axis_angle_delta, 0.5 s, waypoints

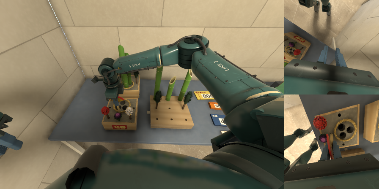R 487 -41 208, 1 1 -100, 92 -40 0, 11. L 320 259 345, 0 0 -100, 1 100 0, 24. Base. Head -22 46. Camera 104 -30 637, 64 -26 -72, -38 -93 0

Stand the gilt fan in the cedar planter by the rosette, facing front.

right position: 0.0 0.0 -1.7; rotation: 0.94 -0.32 -0.05 0.5; gripper: 0.9
left position: 0.0 0.0 0.0
base: 0.0 0.0 0.0
